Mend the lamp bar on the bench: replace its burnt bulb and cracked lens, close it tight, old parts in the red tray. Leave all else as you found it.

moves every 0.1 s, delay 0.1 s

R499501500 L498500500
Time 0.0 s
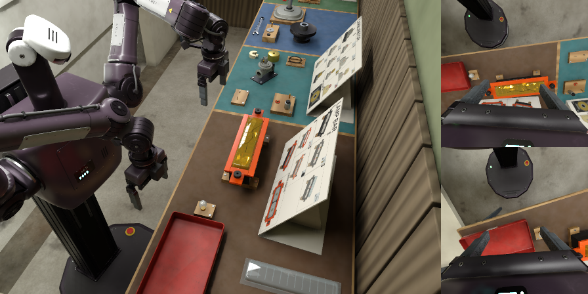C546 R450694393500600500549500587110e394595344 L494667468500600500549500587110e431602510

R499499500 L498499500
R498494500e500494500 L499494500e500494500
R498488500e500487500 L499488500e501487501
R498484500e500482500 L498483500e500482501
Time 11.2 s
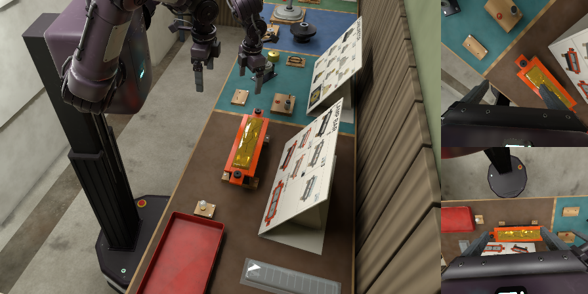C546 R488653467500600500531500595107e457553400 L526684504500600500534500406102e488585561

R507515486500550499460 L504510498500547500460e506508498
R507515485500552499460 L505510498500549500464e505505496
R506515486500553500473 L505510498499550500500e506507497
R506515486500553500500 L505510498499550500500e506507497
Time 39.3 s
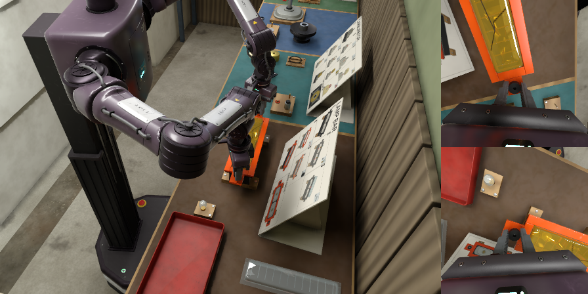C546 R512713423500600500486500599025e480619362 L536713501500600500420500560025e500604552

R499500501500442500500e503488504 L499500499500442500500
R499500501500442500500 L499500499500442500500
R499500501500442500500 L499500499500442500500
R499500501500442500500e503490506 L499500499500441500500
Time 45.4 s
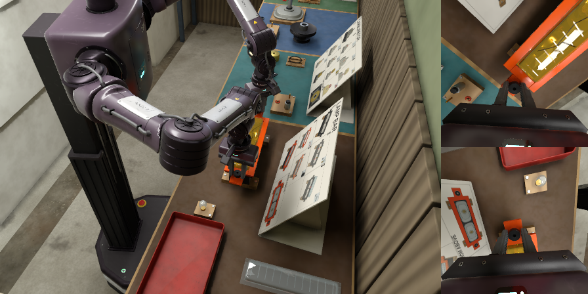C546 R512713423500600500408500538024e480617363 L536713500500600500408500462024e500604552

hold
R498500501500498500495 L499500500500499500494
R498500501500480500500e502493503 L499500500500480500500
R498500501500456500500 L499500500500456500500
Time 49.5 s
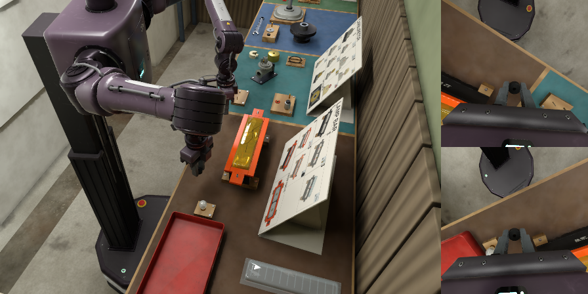C546 R480722433500600500558500581023e488607375 L504722510500600500484500599024e487623574

R499529499e502526500 L499529500
R499518500e498523495 L499518500e501508498
R499509500e498513495 L499509500
Re499504498
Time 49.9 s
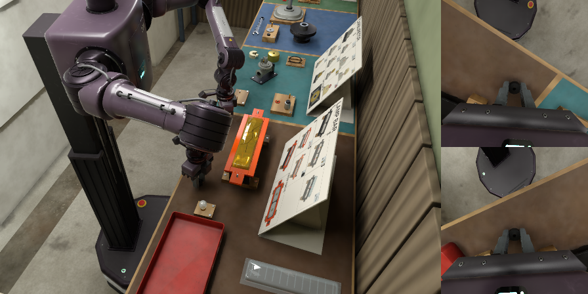C546 R480736433500600500558500581023e489619376 L504736511500600500484500599024e488630573

hold
hold
R500501499500500500521 L499500500500500500540
R500500500 L499500500500500500540
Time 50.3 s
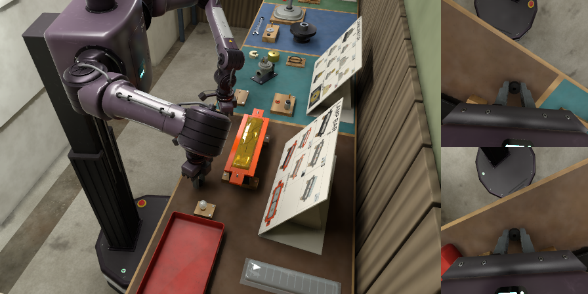C546 R480736433500600500558500582023e489620376 L504736510500600500484500599024e488630572

L499500499500500500540
R499500500 L499500499500500500540
L499500500500500500540
R499498499 L499498500500501500540
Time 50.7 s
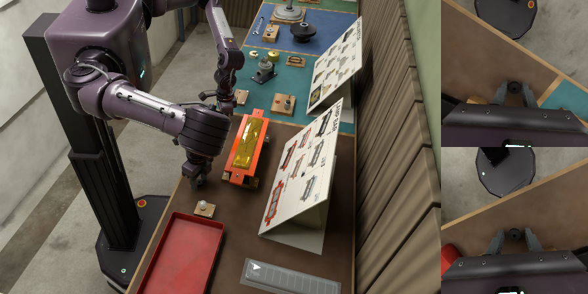C546 R480736433500600500558500582044e489620376 L504736510500600500484500599038e488630572

R499490500 L499489500500506500540
R499480500 L500477500500513500540
R499469500500501500500 L500463500500521500540
R499462499500502500500 L499453499500528500540
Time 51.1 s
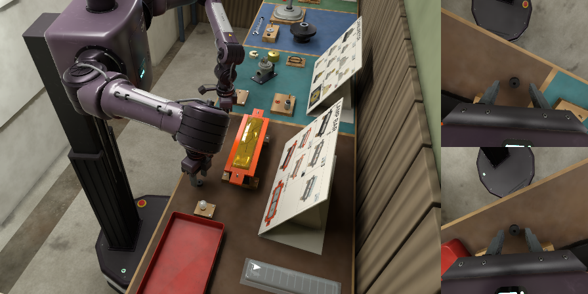C546 R480729433500600500558500581044e488617374 L504728510500600500498500600064e487628574

R500461498500508500500 L500452497500530500540e499474504
R502465496499516500500 L502458493500530500532
R504475494499524500500 L506470482500532500500e513471485
R505485493500530500500 L511482472501535500500e523475472
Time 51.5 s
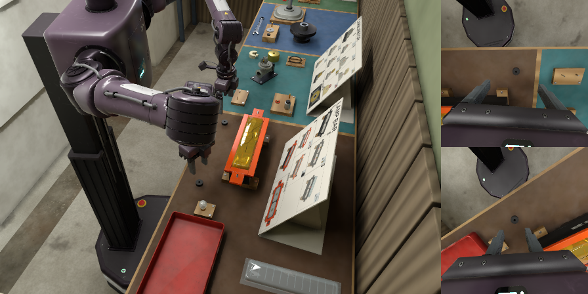C546 R481713432500600500572500570044e484606370 L505708508500600499544501590104e486617576

R506492492500532500500 L516491461501538500500e528486462
R506494492500532500500 L519498451500541500500e530484450
R506494492500532500500 L522500447500545500500e528482442
R505494493500532500500 L521501446500546500500e522487443
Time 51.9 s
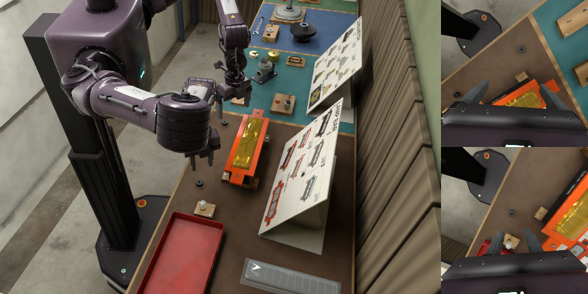C546 R484708428500600500596500527044e480605365 L513705489500600500588500548110e498608558

R505494493500532500500 L519501449500543500500
R505495494500529500500 L518501456499538499500
R503496495500523500500 L514505465499530499500
R502497497500516500500 L510511474500522500500
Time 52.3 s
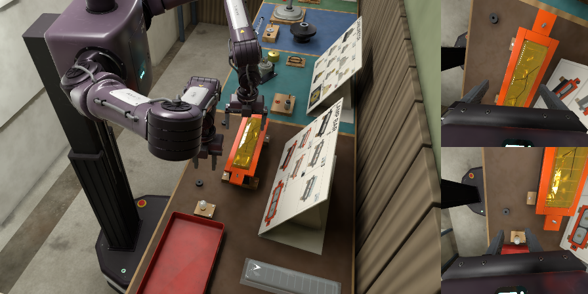C546 R487706425500600500598500481044e477605361 L521705467500600500599500487110e505604534

R501499499500508499500 L505518486500513500500
L501523495499505499500
R499501501500500500500 L500522500499501499500
L499518501
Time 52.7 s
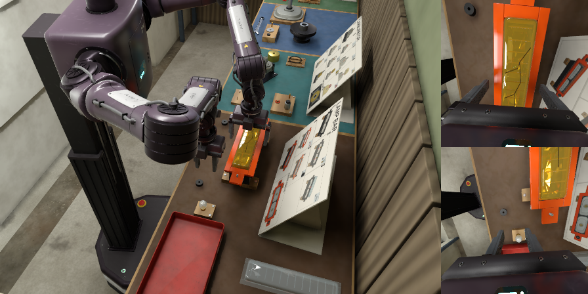C546 R487705424500600500596500471044e475605359 L524713462500600500596500470110e507608525

L499511500
hold
hold
hold
hold
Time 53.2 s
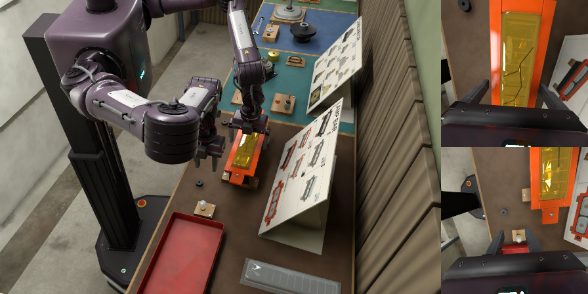C546 R487705424500600500596500471044e475605359 L524717462500600500596500471110e507611524

R499501501500500500536 L499501501500500500479
Re501496502
hold
hold
R499500500
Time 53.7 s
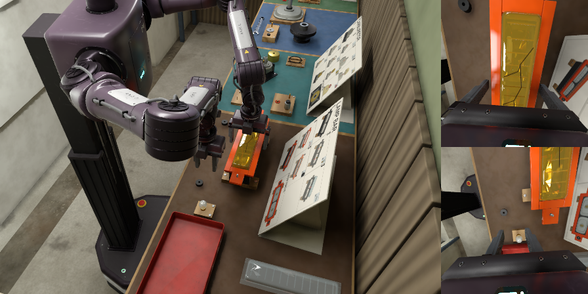C546 R487705425500600500596500471047e475604360 L524717462500600500596500471109e507611524

hold
hold
hold
L499499500
L499493501
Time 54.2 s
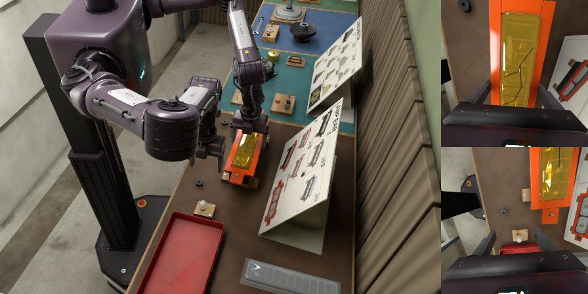C546 R487705425500600500596500471080e475604360 L524717462500600500596500471098e507611524

L500485501
L500480502
L499479503
L498482512
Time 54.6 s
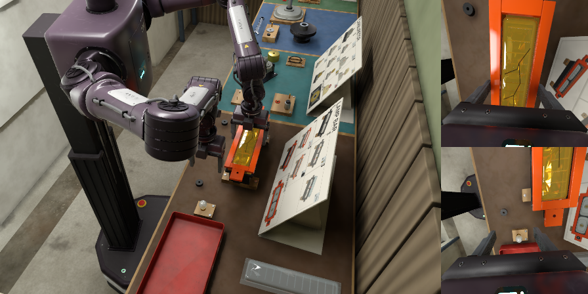C546 R487705425500600500596500471080e475604360 L524711462500600500596500471098e507608525

R500501502 L499486523
R506501509 L499491536
R514500517 L498496548
R525500528 L498498556e486493547
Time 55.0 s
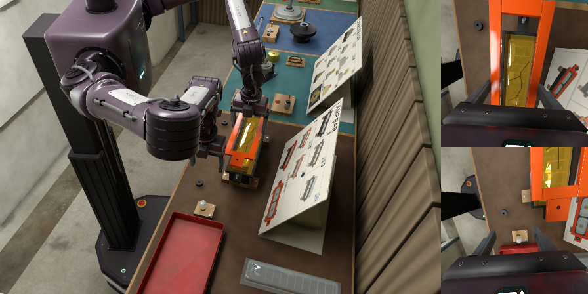C546 R489705426500600500596500471080e477604361 L524705472500600500596500471098e505604536

R534500537 L498497560e481493549
R538500542 L498497561e476495550
R539500543 L497497561e473497546
R537500541 L497497561e470497542
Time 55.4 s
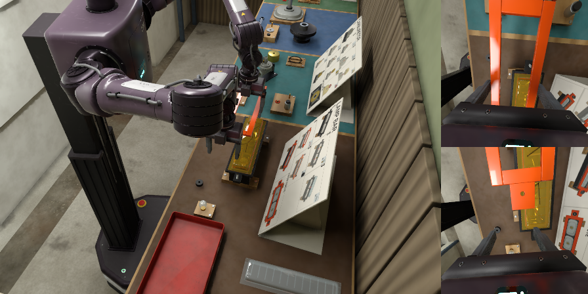C546 R503705441500600500596500471080e488604376 L524704498500600500596500471098e496601558

R535500538 L498497560
R529502531 L498496560
R522505523 L498496559e464512535
R514514515 L498497553e467515529
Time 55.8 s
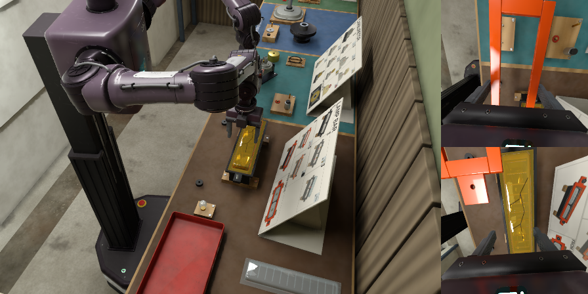C546 R519705458499600500596500471080e495606395 L523702525500600500596500470098e481602577

R507522508 L498498546
R503523502 L498498534
R501519499 L499499522
R499511498 L499499510
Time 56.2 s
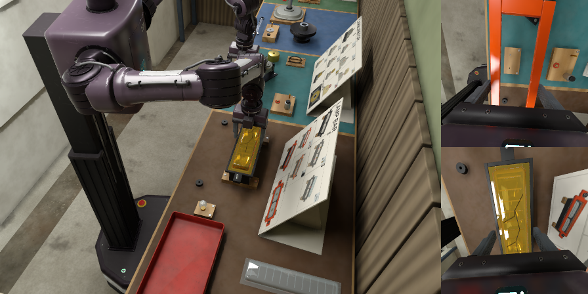C546 R524713463500600500596500471080e497611402 L523701546500600499596500471098e468607588

hold
hold
hold
hold
hold
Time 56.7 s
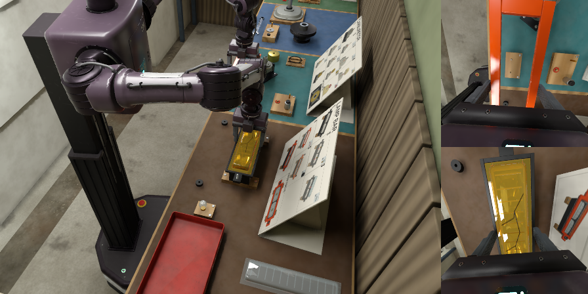C546 R524716462500600500596500471080e497612402 L523701549500600500596500471098e467608589

R499501498
L499500498
hold
R499500499
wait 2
R499501499500500500472
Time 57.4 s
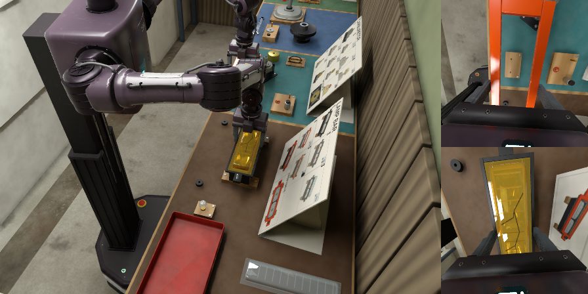C546 R524716462500600500596500471080e497612402 L523701548500600500596500471098e467608589

hold
hold
R499500499
hold
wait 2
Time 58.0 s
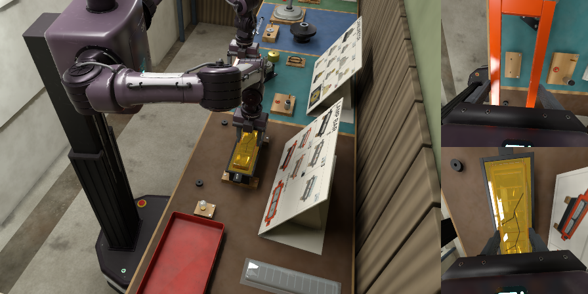C546 R524716462500600500596500471058e497612402 L523701549500600500596500471098e467608589

hold
R499496500500500500494
R499487499
R498479497
R494474492
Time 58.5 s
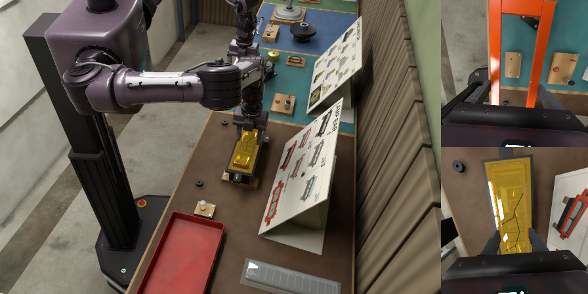C546 R524713462500600500596500471058e497611401 L523701549500600500596500471098e467608589

R490477484
R485487474
R480496464
R475500455
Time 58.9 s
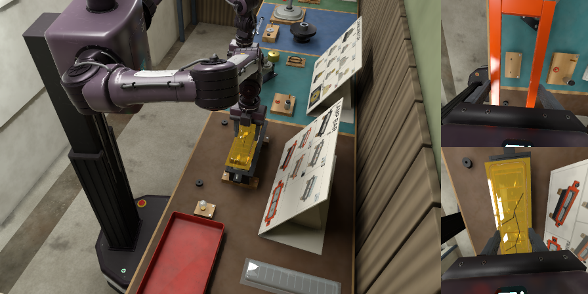C546 R520704455500600500596500471058e494605392 L523701549500600500596500471098e467608589

R470501448
R468501445e472495449
R468501445e467496451
R469502446e462500452
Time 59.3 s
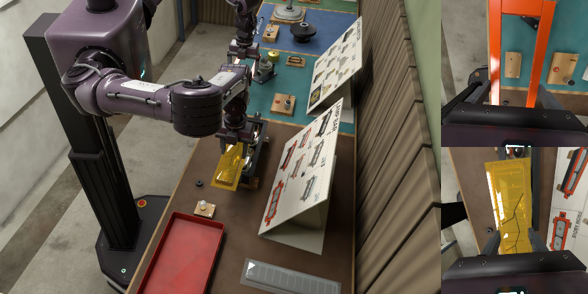C546 R508704434500600500596500471058e484603371 L523701548500600500596500471098e467608589

R469502446e456503454
R469502445e448506455
R468503445e442510460
R468505445
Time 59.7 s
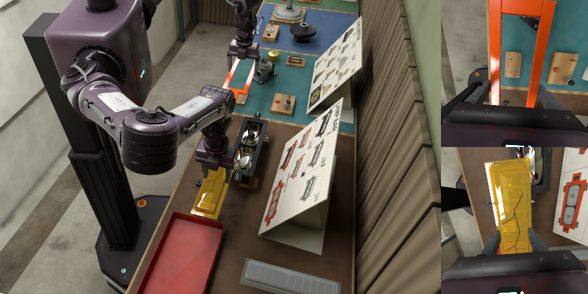C546 R494704409500600500596500471058e463605350 L523701548500600500596500471098e467607589

R469508447
R469513448e426536479
R470517449e425535490
R470520448e431524499
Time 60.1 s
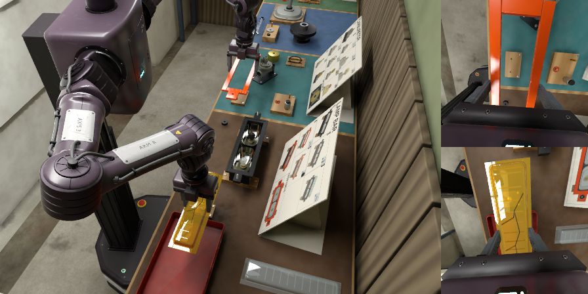C546 R480707386500600501596500471058e431616336 L523701548500600500596500471098e467608589

R473521451e444508505 Le501497499
R475520456e457499507
R481516465
R488511476
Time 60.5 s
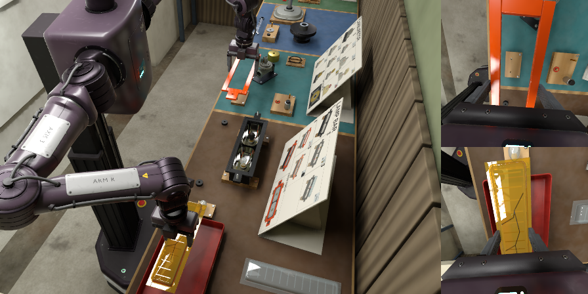C546 R468716365500600501596501471058e405622338 L523701548500600500596500471098e467607589

R492507486
hold
R498501499
hold
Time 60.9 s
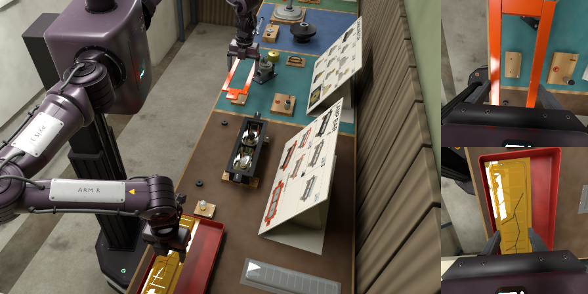C546 R464719358500600500596500471058e399622340 L523701548500600500596500471098e467607589

hold
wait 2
R499501502
hold
hold
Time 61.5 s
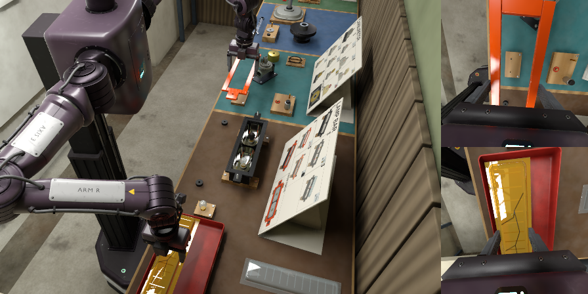C546 R464719358500600500596500471058e399622340 L523701548500600500596500471098e467607589

hold
R500510500
R500520500
R499527500
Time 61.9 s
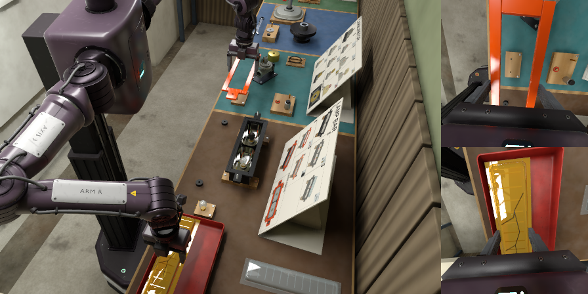C546 R464722359500600500596500471058e400622339 L523701548500600500596500471098e467607589

R499529499
R499524500
R499516501
R499508500
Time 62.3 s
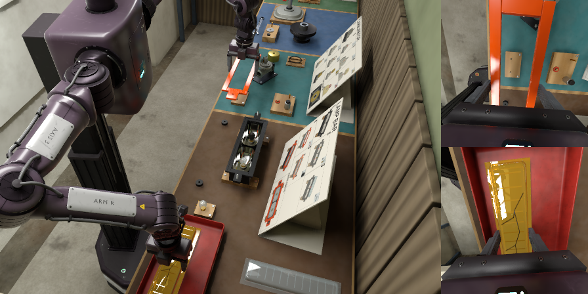C546 R464734359500600500596500471058e407621338 L523701548500600500596500471098e467607589

hold
hold
hold
R499501500500500500512
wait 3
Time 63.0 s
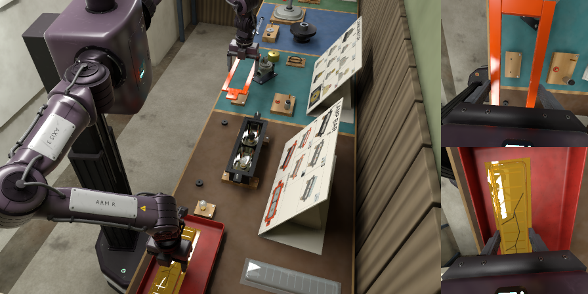C546 R464735358500600500596500471058e408621337 L523701548500600500596500471098e467607589

hold
hold
R499495501
R499485501
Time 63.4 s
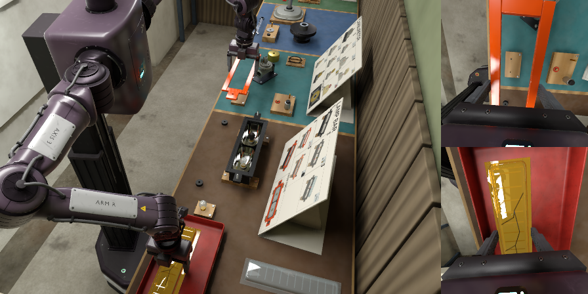C546 R464734358500600500596500471070e408621337 L523701548500600500596500471098e467607589

R500475502
R501468504500501500500
R505467511500504500500
R510473521500508500500
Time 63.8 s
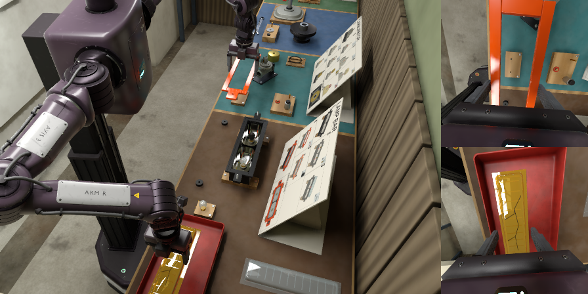C546 R465722360500600500595500469070e402621339 L523701548500600500596500471098e467607589

R516480532500512500500
R522487542500516500500
R526490549500519500500
R528490554500520500500
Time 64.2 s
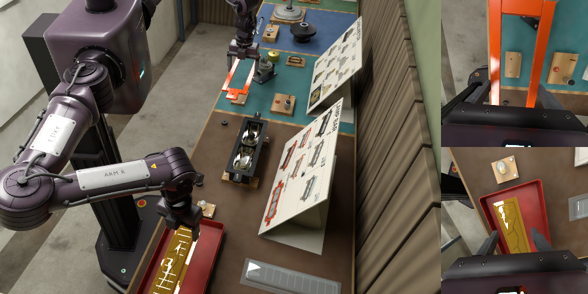C546 R473714376500600500587500450070e413621337 L523701548500600500596500471098e467607589

R528490556500521500500e577496508
R528490557500522500500e578494517
R528491556500522500500e575489527 Le500499500
R528494558501522500500e572482537
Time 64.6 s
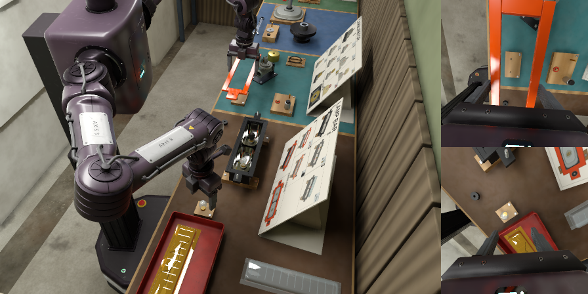C546 R487709400500600499566500425070e446619340 L523701548500600500596500471098e467607589

R529496557500522500500e566480544
R529497557500522499500e558482551
R529499557501521499500e548490553
R528500556501521500500e540495555
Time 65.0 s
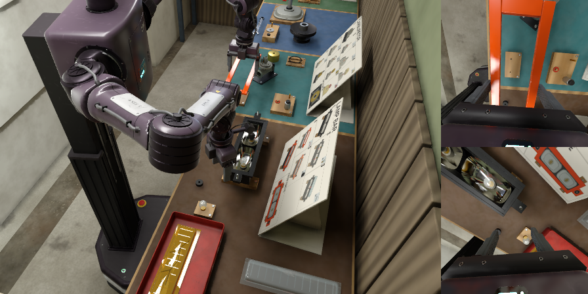C546 R499707423500600499542499409070e476611359 L523701548500600500596500471098e467607589

R528500556501522500500e533495555
R529500556500522499500e527499555
R528500555500521499500e521497557
R526500553500519499500e515497555
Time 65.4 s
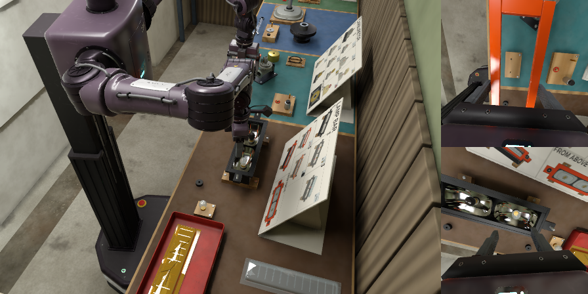C546 R514707451499600499505499400070e492610384 L523701548500600500596500471098e467607589

R523500545501517499500e510504549
R517501535501514500500e506508536
R513501526501510500500e503507528
R511502521500508499500e501505525
